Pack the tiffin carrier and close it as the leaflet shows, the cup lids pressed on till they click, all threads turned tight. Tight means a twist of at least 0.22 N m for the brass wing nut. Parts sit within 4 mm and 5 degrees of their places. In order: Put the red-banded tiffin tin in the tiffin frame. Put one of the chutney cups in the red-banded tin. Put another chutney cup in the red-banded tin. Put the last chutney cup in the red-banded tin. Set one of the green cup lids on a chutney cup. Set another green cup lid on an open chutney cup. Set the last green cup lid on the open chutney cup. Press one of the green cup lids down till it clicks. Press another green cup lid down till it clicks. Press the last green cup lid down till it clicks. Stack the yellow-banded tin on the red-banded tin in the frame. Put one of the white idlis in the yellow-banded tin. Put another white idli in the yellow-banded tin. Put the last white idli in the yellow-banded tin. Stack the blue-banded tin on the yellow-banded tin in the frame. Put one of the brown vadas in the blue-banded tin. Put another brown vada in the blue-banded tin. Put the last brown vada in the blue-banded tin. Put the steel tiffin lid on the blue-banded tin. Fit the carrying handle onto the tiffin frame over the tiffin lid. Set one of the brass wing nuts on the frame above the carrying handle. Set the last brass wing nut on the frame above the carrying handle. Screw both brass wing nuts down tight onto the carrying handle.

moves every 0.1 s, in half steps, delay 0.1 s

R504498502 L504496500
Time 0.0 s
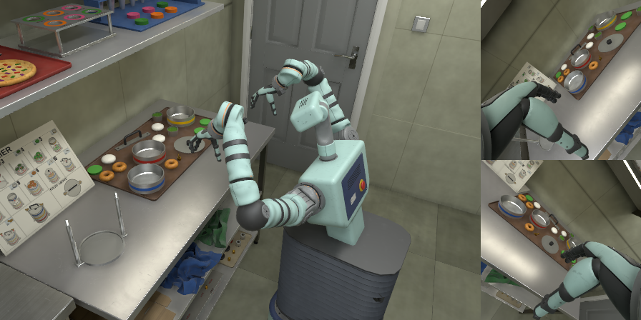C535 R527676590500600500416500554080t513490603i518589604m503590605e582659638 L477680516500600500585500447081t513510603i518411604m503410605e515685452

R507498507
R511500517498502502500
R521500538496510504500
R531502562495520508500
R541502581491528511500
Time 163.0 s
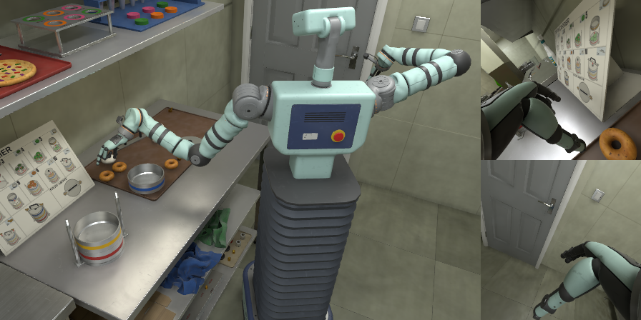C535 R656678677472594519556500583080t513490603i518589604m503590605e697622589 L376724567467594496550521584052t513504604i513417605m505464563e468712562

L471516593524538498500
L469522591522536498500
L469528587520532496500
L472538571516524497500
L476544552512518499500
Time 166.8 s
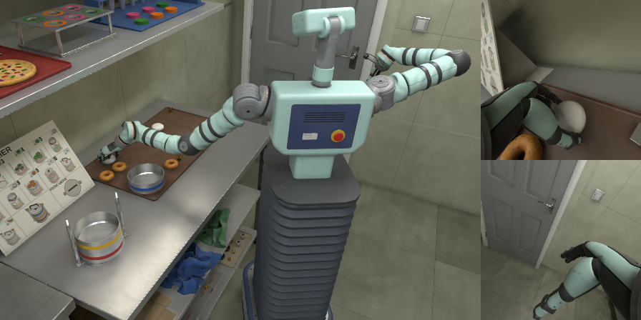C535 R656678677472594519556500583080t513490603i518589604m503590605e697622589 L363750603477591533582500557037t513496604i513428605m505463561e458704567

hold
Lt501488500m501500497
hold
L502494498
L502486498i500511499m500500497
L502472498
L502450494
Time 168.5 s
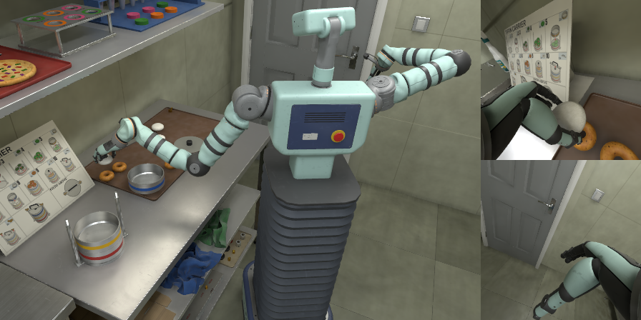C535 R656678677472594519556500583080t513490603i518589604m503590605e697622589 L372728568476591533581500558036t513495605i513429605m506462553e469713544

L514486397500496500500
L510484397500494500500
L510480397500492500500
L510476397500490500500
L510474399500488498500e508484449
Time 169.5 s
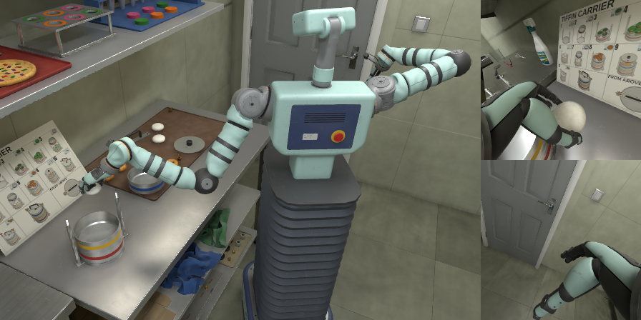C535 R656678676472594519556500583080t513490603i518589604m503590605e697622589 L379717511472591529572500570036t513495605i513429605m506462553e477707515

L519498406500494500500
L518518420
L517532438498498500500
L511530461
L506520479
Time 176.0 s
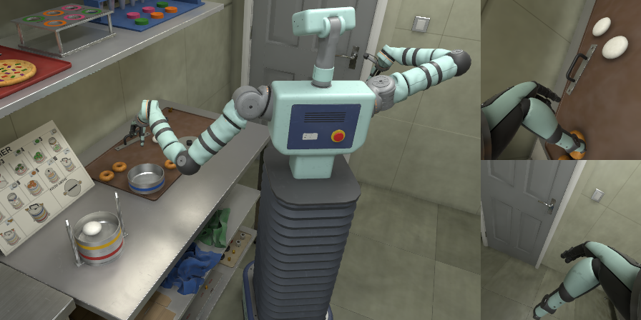C535 R656678677472594519556500583080t513490603i518589604m503590605e697622589 L397726607482597485565500424051t513504604i513417605m506463562e459704539

L516506603489530517500
L514506603491530517500
L514506603493530517500
L516506603495528516500
L516506603495528516500
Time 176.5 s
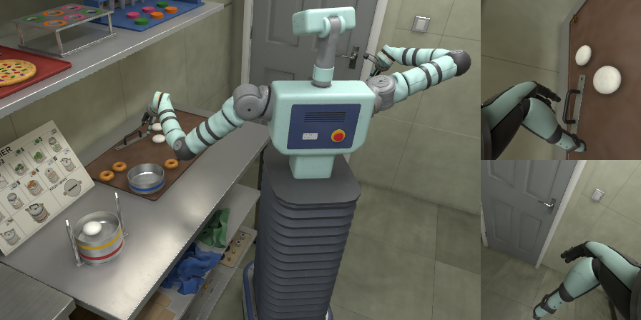C535 R656678677472594519556500583080t513490603i518589604m503590605e697622589 L400728637462591482541500409051t513504604i513417605m506463562e455702558

L514508603497528514500
L514512601499526514500
L516518597499524512500
L515528583499522510500
L511534565501516508500
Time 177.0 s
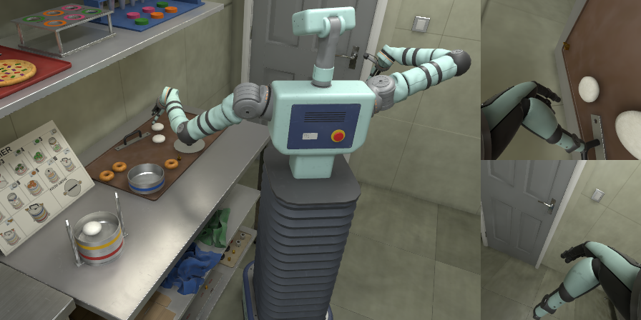C535 R656678677472594519556500583080t513490603i518589604m503590605e697622589 L404732666446584490517499401051t513504604i513417605m506463562e456697580

L508528544502510504500
L506518524
L503508508
hold
L502498498
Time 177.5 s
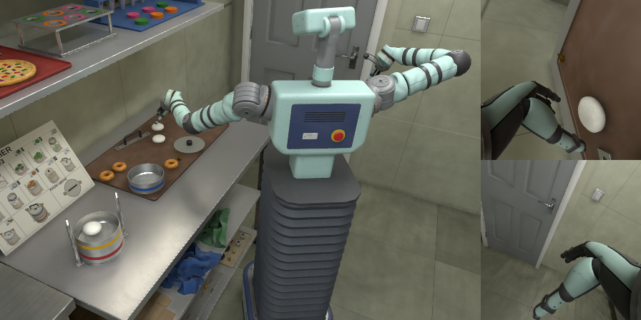C535 R656678677472594519556500583080t513490603i518589604m503590605e697622589 L405739677442582495509500400051t513504604i513417605m506463562e460694590

hold
hold
hold
L500496496
L502496494
hold
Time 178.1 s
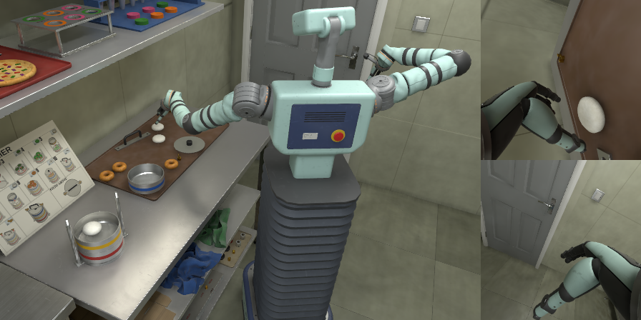C535 R656678677472594519556500583080t513490603i518589604m503590605e697622589 L405739677442582495509500400051t513504604i513417605m506463562e460694590

hold
hold
L500512498
L500526498
L500536498
L500542498
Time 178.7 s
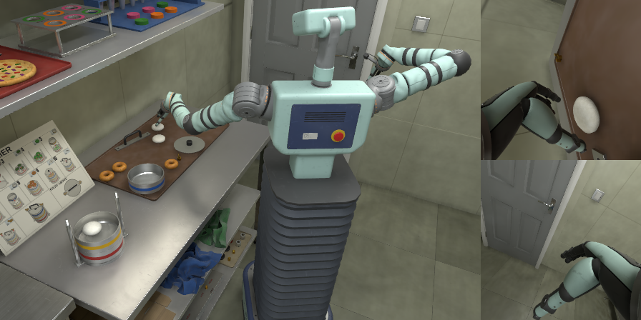C535 R656678677472594519556500583080t513490603i518589604m503590605e697622589 L405742677443582495509500400051t513504604i513417605m506463562e461695590

L500532498
L502520498
hold
L500498498
hold
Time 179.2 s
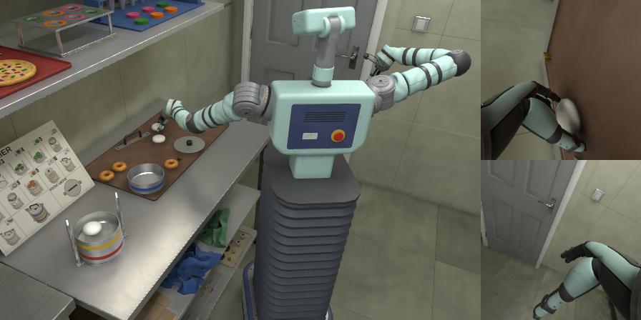C535 R656678677472594519556500583080t513490603i518589604m503590605e697622589 L405750677442582495509500400051t513504604i513417605m506463562e463695593

Lt500495500i500505500
hold
Lt500495500
Lt500496500i500504500
Lt500496500i500505500
Lt500496500
Lt500496500i500504500
Lt500499500i500502500
Lt500495500i501506500m500500499
Lt500491500i501510500m500500497
Lt500489500i501511500
Lt500488500i500512500m500500497
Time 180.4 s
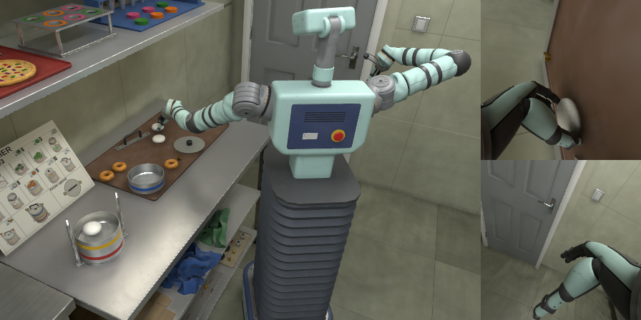C535 R656678677472594519556500583080t513490603i518589604m503590605e697622589 L405750677442582495509500400038t513496604i513427605m506463561e463695593

Lm500500497
hold
Lm500500497
L502490498
L502478498
L500460496500498500500m500500498
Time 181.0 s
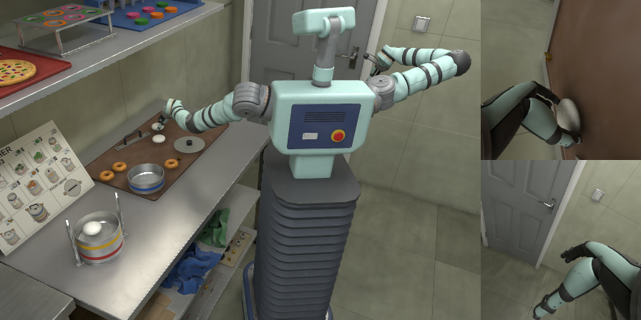C535 R656678677472594519556500583080t513490603i518589604m503590605e697622589 L405749677442582495509500400036t513495605i512428606m506463555e463695593

L499436492500496498500
L496422476500492498500
L494422450500488500500m500499498
L490432427500484500500
L489448409500482500500
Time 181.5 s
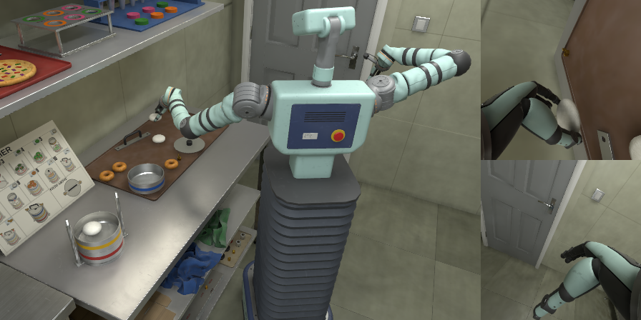C535 R656678677472594519556500583080t513490603i518589604m503590605e697622589 L404732669444582491516500401037t513495605i512428606m506463553e458696584

L486462399500480500500
L486472395498478500500e498524428
L487476393498476500500
L488480395500474500500
L488482395500474500500
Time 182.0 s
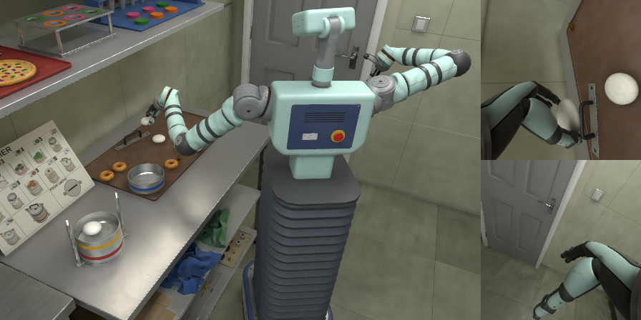C535 R656678677472594519556500583080t513490603i518589604m503590605e697622589 L401723641446582480535500406037t513495605i512428606m506462552e456702563

L487484391498472500500
L487486391498470500500
L485488391498470500500
L485488393498470500500
L485486393498470500500
